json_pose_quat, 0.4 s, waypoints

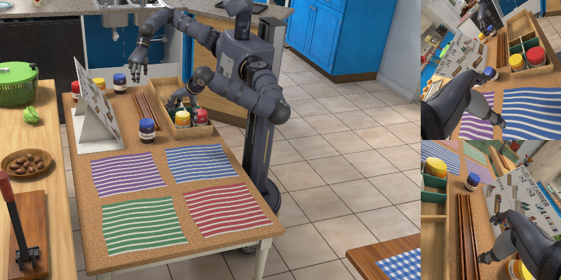R 482 -177 164, 0 1 -100, 68 73 1, 84, tips 15 -3 125, 24 96 126, 6 96 125, -10 40 66, -21 39 60. L 450 320 213, 0 0 -100, -35 94 0, 96, tips 15 12 123, 21 -106 124, 4 -106 125, -13 -107 122, -28 -104 102. Base. Camera 1034 1752 1035, -37 -77 -52, -91 41 5
{"right": {"position": [0.482, -0.177, 0.164], "rotation": [0.001, -0.365, -0.931, -0.004], "gripper": 0.084, "thumb": [0.015, -0.003, 0.125], "index": [0.024, 0.096, 0.126], "middle": [0.006, 0.096, 0.125], "ring": [-0.010, 0.040, 0.066], "little": [-0.021, 0.039, 0.060]}, "left": {"position": [0.450, 0.320, 0.213], "rotation": [0.000, -0.176, 0.984, 0.000], "gripper": 0.096, "thumb": [0.015, 0.012, 0.123], "index": [0.021, -0.106, 0.124], "middle": [0.004, -0.106, 0.125], "ring": [-0.013, -0.107, 0.122], "little": [-0.028, -0.104, 0.102]}, "base": [0.000, 0.000, 0.000]}

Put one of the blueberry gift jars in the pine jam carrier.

{"right": {"position": [0.524, -0.319, 0.164], "rotation": [0.000, -0.364, -0.931, -0.002], "middle": [0.006, 0.097, 0.125], "ring": [-0.010, 0.040, 0.065]}}
